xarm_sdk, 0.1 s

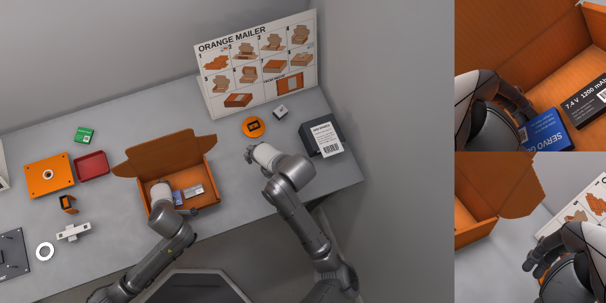R 551 -234 933, 0 0 -100, 77 64 0, 48, tips 13 18 134, 26 82 135, 7 83 135, -11 43 72. L 473 59 800, -2 0 -100, -94 -34 2, 47, tips 13 -18 134, 26 -81 136, 7 -82 135, -11 -47 61. Base. Camera 210 -139 2099, 32 0 -95, 1 -100 0
right.set_servo_cartesian([550.9, -234.4, 933.2, -179.9, 0.1, 129.8])
right.set_gripper_position(393)
right.move_thumb(13.3, 18.5, 133.8)
right.move_index(26.0, 82.4, 135.2)
right.move_middle(6.7, 82.9, 135.2)
right.move_ring(-10.9, 43.1, 71.6)
left.set_servo_cartesian([473.1, 59.2, 799.9, 178.6, 0.3, -70.2])
left.set_gripper_position(387)
left.move_thumb(13.2, -18.0, 134.4)
left.move_index(25.6, -80.6, 135.6)
left.move_middle(7.4, -82.3, 135.4)
left.move_ring(-11.1, -46.7, 60.5)
base.move(0.0, 0.0, 0.0)

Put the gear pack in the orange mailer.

right.set_servo_cartesian([550.7, -234.3, 933.3, -179.9, 0.1, 129.8])
right.set_gripper_position(392)
right.move_thumb(13.5, 18.5, 133.8)
right.move_index(26.0, 82.2, 135.2)
right.move_middle(6.7, 83.7, 135.0)
right.move_ring(-10.9, 43.1, 71.7)
left.set_servo_cartesian([473.0, 60.2, 799.3, 178.6, 0.4, -70.2])
left.set_gripper_position(262)
left.move_thumb(13.2, -29.5, 132.4)
left.move_index(25.3, -76.0, 134.6)
left.move_middle(6.9, -76.3, 133.8)
left.move_ring(-11.1, -46.4, 60.5)
